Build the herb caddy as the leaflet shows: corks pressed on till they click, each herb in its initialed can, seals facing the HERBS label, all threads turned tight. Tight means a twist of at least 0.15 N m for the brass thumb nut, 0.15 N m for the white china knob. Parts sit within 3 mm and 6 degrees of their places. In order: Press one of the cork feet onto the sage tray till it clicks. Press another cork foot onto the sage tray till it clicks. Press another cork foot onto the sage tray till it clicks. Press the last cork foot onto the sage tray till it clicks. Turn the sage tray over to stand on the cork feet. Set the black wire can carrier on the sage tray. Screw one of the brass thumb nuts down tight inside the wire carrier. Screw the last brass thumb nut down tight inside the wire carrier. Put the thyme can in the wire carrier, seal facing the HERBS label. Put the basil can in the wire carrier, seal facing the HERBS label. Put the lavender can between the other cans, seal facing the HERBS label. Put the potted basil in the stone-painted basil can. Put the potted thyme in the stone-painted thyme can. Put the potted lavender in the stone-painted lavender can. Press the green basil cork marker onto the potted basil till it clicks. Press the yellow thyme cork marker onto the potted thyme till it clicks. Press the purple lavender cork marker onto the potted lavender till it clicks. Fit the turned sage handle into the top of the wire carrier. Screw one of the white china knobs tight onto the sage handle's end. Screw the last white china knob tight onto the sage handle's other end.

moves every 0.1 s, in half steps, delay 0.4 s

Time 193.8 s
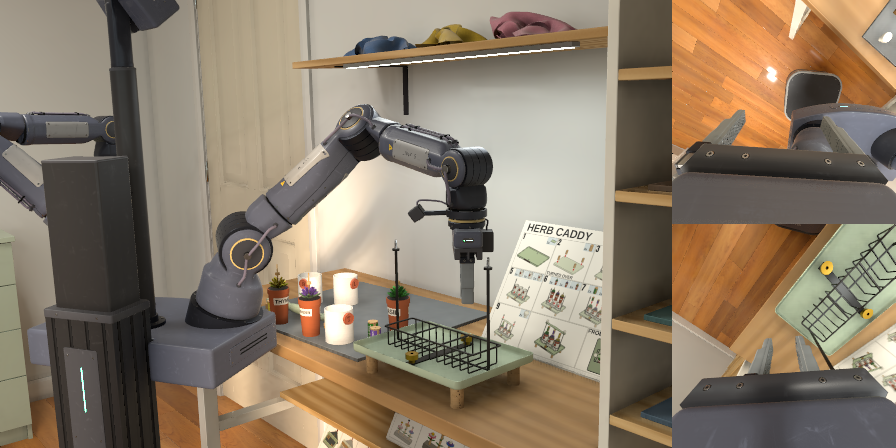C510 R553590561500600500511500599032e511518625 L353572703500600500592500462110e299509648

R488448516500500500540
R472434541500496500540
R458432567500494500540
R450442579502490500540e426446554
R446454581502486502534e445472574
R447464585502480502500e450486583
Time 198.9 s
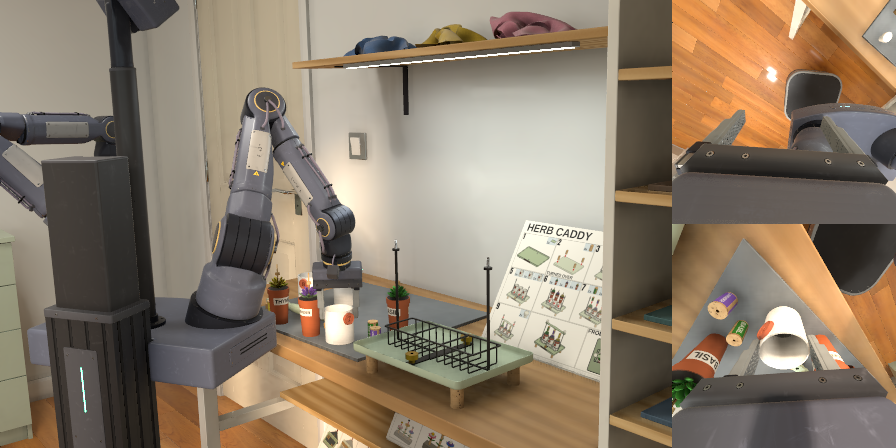C510 R494625657500598520400500500066e455507674 L353572704500600500592500462110e299509648

R502436498500496500500
R505406495500490500500e416486479
R508390489500482500500e420492480
R515380481500470500500e443488473
R524378474500458500500
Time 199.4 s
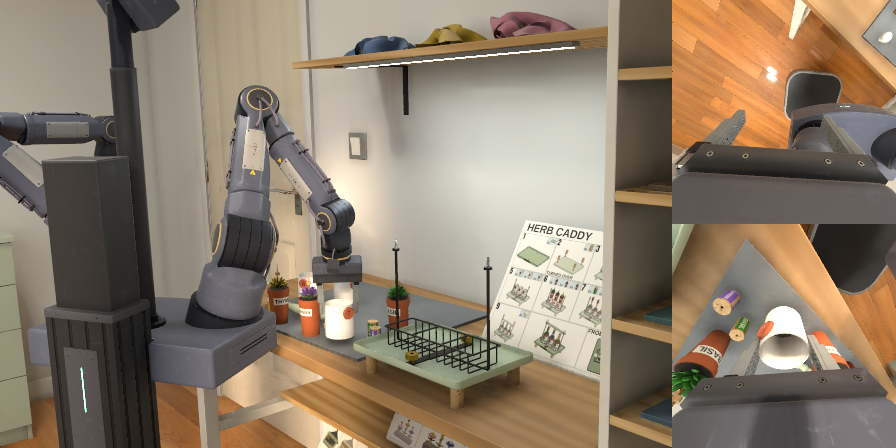C510 R494620657500598520400500499066e451505672 L353572704500600500592500462110e299509648

R533382464500450502500
R538388458500442502500
R546388448500432500500
R552396443498428500500
R559404438498426500500
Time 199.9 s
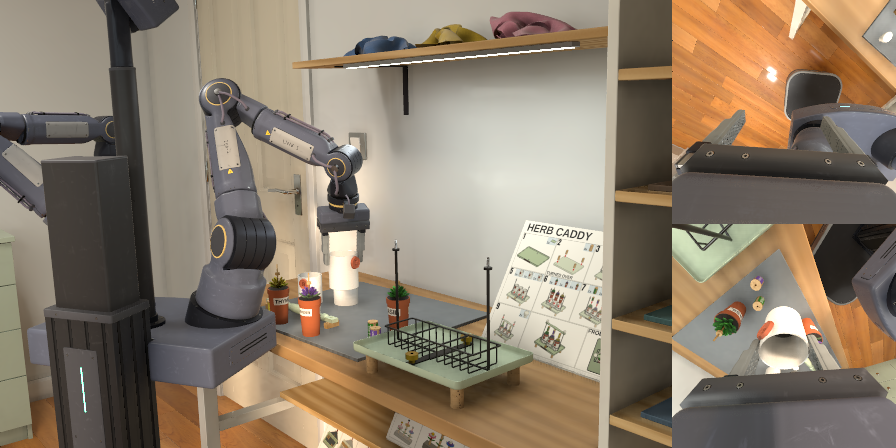C510 R498589653495598520404501473066e433501664 L353572704500600500592500462110e299509648

R566414431500426500500
R573422424500424500500e575480401
R576446419500426500500e581492408
R582478416500430500500e588502419
R572522428500444500500e576508433
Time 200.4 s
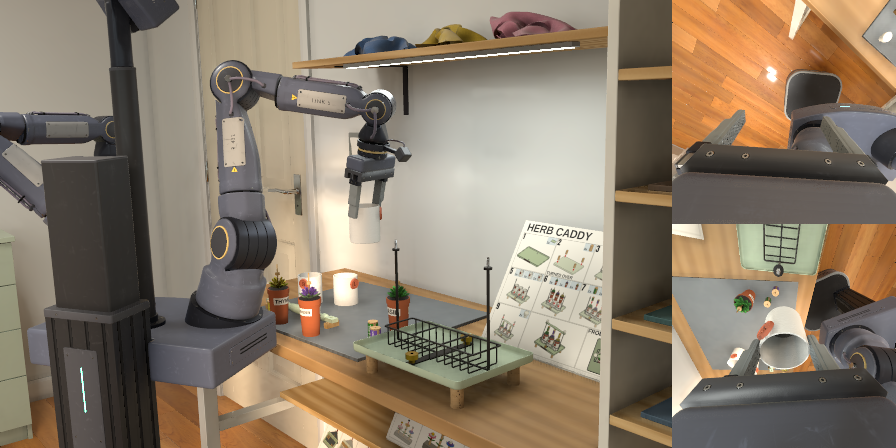C510 R512560638484598512439500421066e444492646 L353572704500600500592500462110e299509648

R545574454500466500500
R518612483500488498500
R502626498
R498628500
R500620500
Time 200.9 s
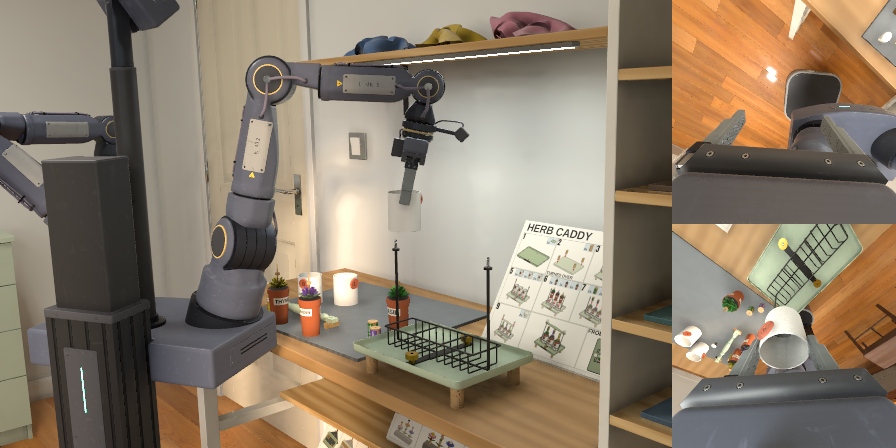C510 R532556618478598501494500400066e465490623 L353572703500600500592500462110e299509648

R500608502e547532426
R500584502502498498500e540530447
R500552502e526520470
R498524502e512510486
Re504502497
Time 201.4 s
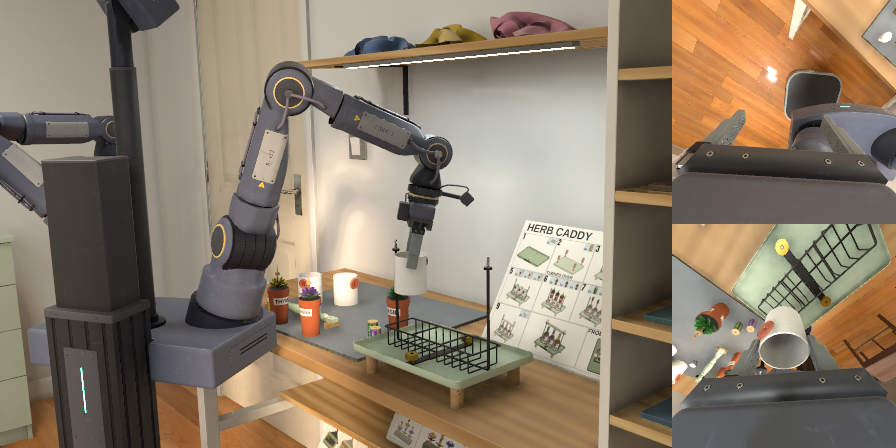C510 R533589617479598500496500400066e475494607 L353572703500600500592500462110e299509648

hold
hold
hold
R500498498
R499498496
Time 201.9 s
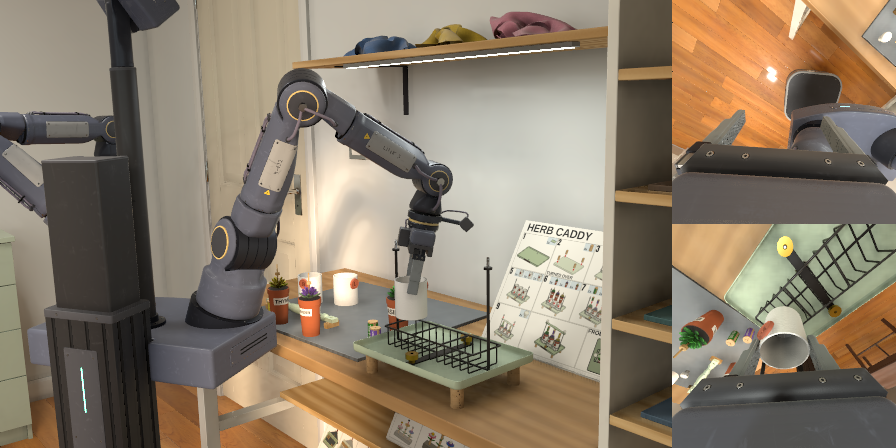C510 R533599618480598501497500400066e482499599 L353572703500600500592500462110e299509648

hold
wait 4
R500514500500502500500
R500530502500504500500
R498532502
R498526502500502500500
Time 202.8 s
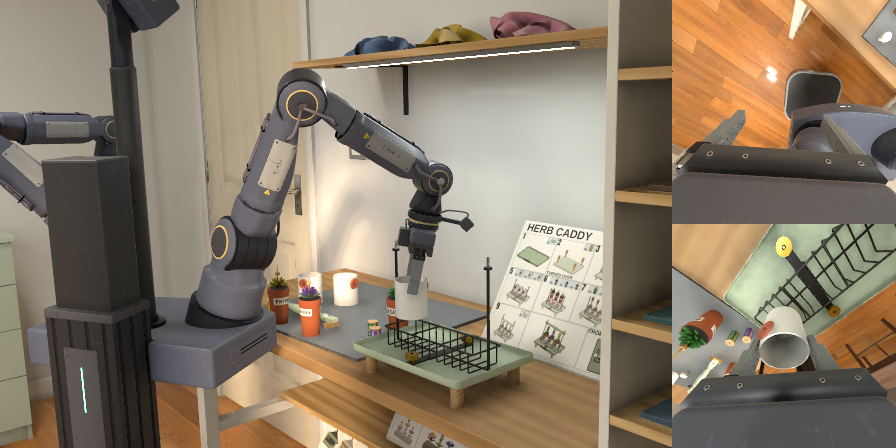C510 R533599617480598501497500400066e482499599 L353572703500600500592500462110e299509648

R498530502
R500534500
R500532500
R500526500
R498518500
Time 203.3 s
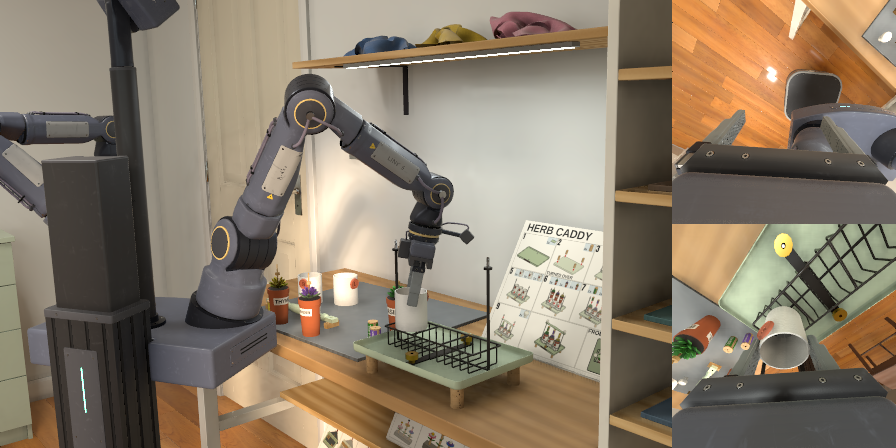C510 R533606617479598501495500400066e485502595 L353572703500600500592500462110e299509648

R498512500
hold
hold
R500500498500500500519
hold
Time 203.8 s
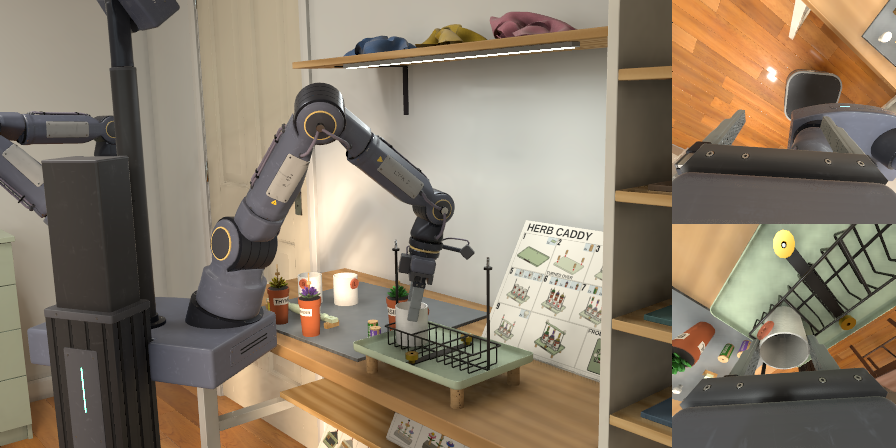C510 R533614618479598501495500400066e490507591 L353572703500600500592500462110e299509648

hold
R498500500
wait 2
R500494500
R500472500e484484517
R500446500e469468531
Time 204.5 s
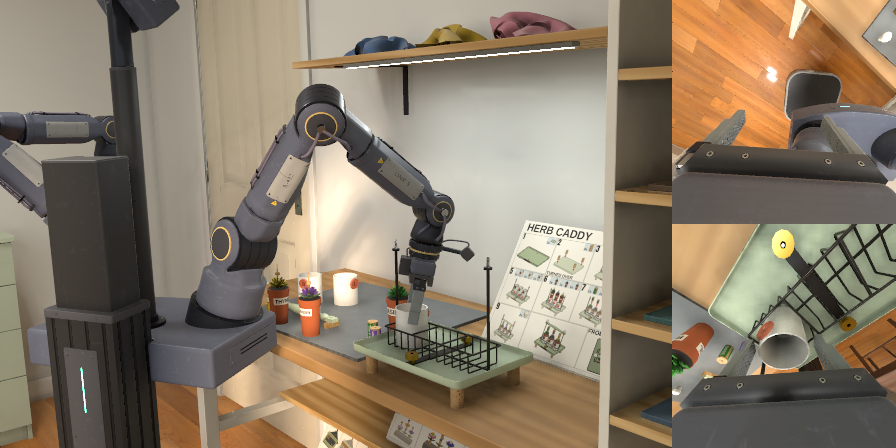C510 R533614617479598501495500400085e490507590 L353572703500600500592500462110e299509648

R498416500
R498392500
R498378500
R500372500
R498372500
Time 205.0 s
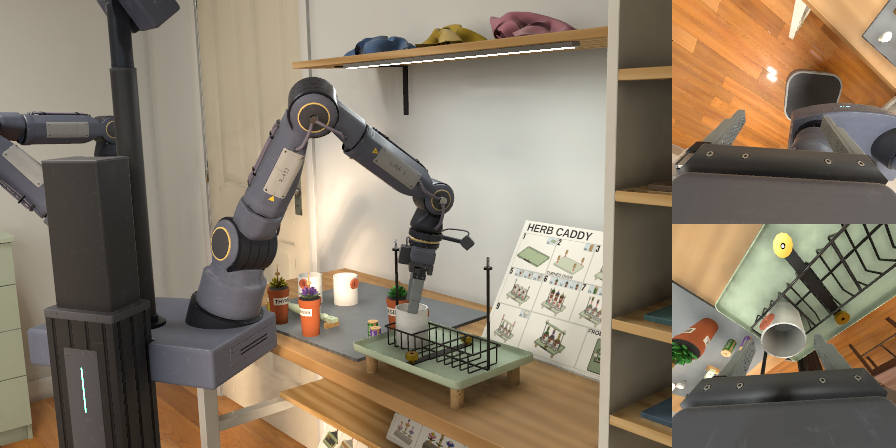C510 R533606617479598501495500400085e487504594 L353572703500600500592500462110e299509648

R495380509502496502500e461482571
R478402542506482499500e454486568
R460436577510466496500
R449468601514452496500
R445492612517444495500
